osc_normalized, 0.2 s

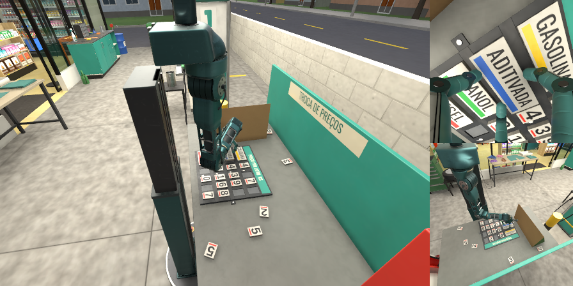R 198 285 35, 0 0 -100, 50 -87 0, 71, tips 0 -43 152, 41 23 152, -36 21 152. Base. Camera 22 -645 819, 10 79 -60, 99 -14 -2

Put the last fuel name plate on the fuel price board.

[-0.002, 0.003, -0.006, 0.000, 0.000, 0.000, 0.24, 0.000, 0.000, 0.000, 0.000, 0.000, 0.000, 0.000, 0.000, 0.000, 0.000, 0.000, 0.000]
